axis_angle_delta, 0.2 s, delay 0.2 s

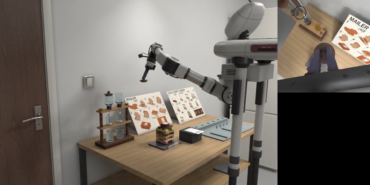R 831 74 1218, 29 28 -92, 70 -71 0, 15. Base. Camera -399 1370 1419, 69 -70 -17, -71 -70 -1

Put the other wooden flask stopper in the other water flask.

position: 4.6 8.9 3.0; rotation: 0.67 -0.74 0.05 0.3; gripper: 0.0
